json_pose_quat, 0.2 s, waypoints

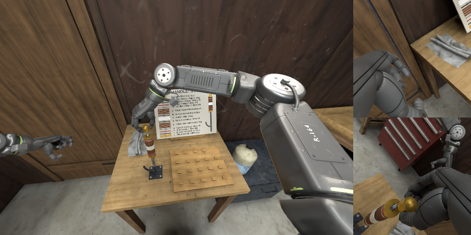R 473 30 318, 1 0 -100, -20 98 0, 20, tips 13 23 104, 20 56 105, 5 56 105, -9 35 47, -18 35 43. L 523 370 201, -9 -33 -94, -97 26 0, 26, tips 13 -13 91, 13 -66 91, 6 -37 63, -8 -33 55, -18 -33 50. Base. Camera 138 -16 622, 76 -16 -62, -21 -98 0
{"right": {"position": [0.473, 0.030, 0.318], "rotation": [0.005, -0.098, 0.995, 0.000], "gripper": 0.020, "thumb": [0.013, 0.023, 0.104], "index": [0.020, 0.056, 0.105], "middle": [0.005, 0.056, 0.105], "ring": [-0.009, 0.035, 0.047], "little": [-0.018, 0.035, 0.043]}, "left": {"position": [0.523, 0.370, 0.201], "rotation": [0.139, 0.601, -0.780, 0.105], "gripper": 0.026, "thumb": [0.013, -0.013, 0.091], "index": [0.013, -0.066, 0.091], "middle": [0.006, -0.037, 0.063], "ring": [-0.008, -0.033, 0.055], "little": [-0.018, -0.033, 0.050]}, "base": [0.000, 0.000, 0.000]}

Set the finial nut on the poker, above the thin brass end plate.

{"right": {"position": [0.462, 0.028, 0.310], "rotation": [0.004, -0.101, 0.995, 0.002], "gripper": 0.006, "thumb": [0.014, 0.035, 0.101], "index": [0.019, 0.050, 0.104], "middle": [0.005, 0.051, 0.103], "ring": [-0.009, 0.035, 0.048], "little": [-0.018, 0.034, 0.043]}, "left": {"position": [0.523, 0.369, 0.201], "gripper": 0.025, "thumb": [0.013, -0.014, 0.091], "index": [0.013, -0.066, 0.092], "ring": [-0.008, -0.034, 0.055]}}
